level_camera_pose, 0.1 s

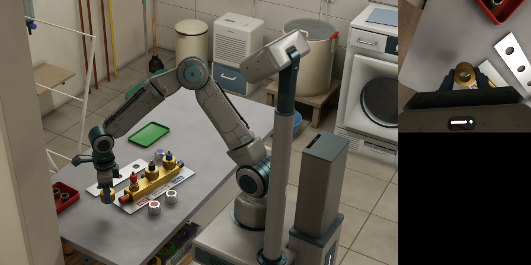R -300 1305 1605, 1 100 0, -15 0 99, 46. Base. Camera 1387, 0 55 84, 100 0 0
R425826651501600500485500599046 B500500500

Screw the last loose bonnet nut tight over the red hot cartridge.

R429818655501600500443501582036
